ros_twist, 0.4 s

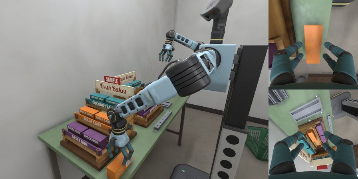R 443 -278 412, 9 23 -97, -93 37 0, 54, tips 18 -35 131, 19 35 131, -19 34 131, -19 -35 131. L 326 520 53, 0 0 -100, -100 0 0, 57, tips 18 37 131, 19 -36 131, -19 -37 131, -19 36 130. Base. Camera 4 895 532, 52 -80 -31, -84 -54 0

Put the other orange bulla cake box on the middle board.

right_twist: {linear: {x: 0.000, y: 0.000, z: 0.000}, angular: {x: 0.00, y: 0.00, z: 0.00}}
right_gripper: {position: 0.054}
right_thumb: {thumb_x: 0.000, thumb_y: 0.000, thumb_z: 0.000}
right_index: {index_x: 0.000, index_y: 0.000, index_z: 0.000}
right_middle: {middle_x: 0.000, middle_y: 0.000, middle_z: 0.000}
right_ring: {ring_x: 0.000, ring_y: 0.000, ring_z: 0.000}
left_twist: {linear: {x: 0.000, y: 0.000, z: -0.026}, angular: {x: 0.00, y: 0.00, z: 0.00}}
left_gripper: {position: 0.052}
left_thumb: {thumb_x: 0.000, thumb_y: 0.001, thumb_z: 0.003}
left_index: {index_x: 0.000, index_y: -0.004, index_z: 0.000}
left_middle: {middle_x: 0.000, middle_y: -0.004, middle_z: 0.000}
left_ring: {ring_x: 0.000, ring_y: 0.007, ring_z: 0.000}
cmd_vel: {linear: {x: 0.000, y: 0.000}, angular: {z: 0.000}}
